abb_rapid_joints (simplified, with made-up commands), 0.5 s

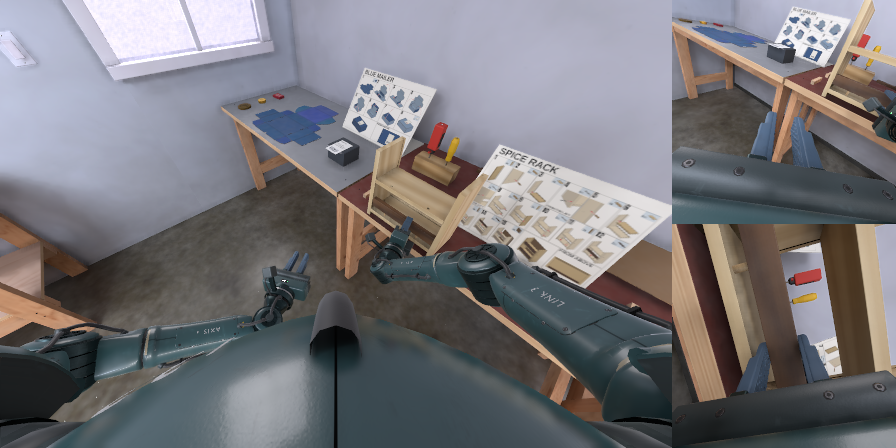R joints 54 9 -123 45 -11 -82 -128, 612 -245 852, 86 -52 -2, 2 -1 100, 34. L joints 26 38 -84 98 -60 -55 -69, 464 102 878, 95 -24 -19, -25 -97 0, 20. Torso joints 506. Base. Head 0 49. Camera 108 0 1431, 66 0 -75, 0 -100 0
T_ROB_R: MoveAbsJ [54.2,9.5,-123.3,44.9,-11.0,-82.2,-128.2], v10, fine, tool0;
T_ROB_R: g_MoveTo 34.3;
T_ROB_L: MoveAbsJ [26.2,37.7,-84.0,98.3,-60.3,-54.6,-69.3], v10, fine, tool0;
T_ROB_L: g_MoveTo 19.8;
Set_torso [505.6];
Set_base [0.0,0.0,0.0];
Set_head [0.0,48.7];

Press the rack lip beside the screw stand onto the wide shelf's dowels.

T_ROB_R: MoveAbsJ [52.1,8.4,-121.3,41.0,-13.0,-80.3,-128.1], v40, fine, tool0;
T_ROB_R: g_MoveTo 0.0;
T_ROB_L: MoveAbsJ [26.2,37.6,-84.0,98.1,-60.3,-54.6,-69.2], v10, fine, tool0;
Set_base [-0.1,0.0,0.0];
Set_head [-0.1,48.6];
